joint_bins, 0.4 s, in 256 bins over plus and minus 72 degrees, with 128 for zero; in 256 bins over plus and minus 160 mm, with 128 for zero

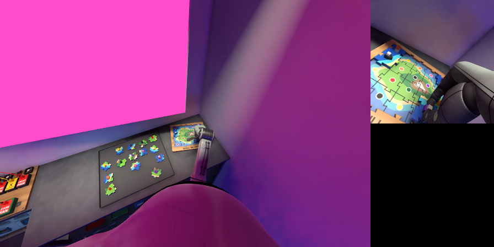R joints 6 10 100 12 -72 -17, 648 3 70, 4 1 -100, 98 21 4, 0, tips 20 42 148, 22 69 150, 8 54 76, -14 52 67. Torso joints 712. Base. Head 9 50. Camera 107 11 868, 64 10 -76, 15 -99 0

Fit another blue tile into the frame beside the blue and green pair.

128 128 124 128 132 127 0 128 128 128 128 128 128 128 128 128 128 128 128 128 128 128 128 128 128
